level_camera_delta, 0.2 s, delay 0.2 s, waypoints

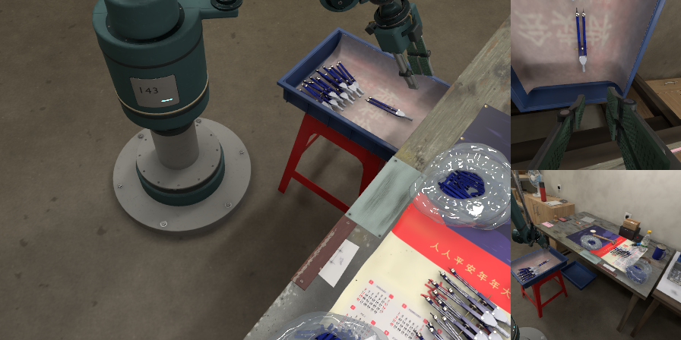R 455 947 950, 50 86 -11, 57 -23 79, 41. Camera 1635, 0 83 55, 100 0 0

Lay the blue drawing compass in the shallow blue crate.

R500490500499500495500
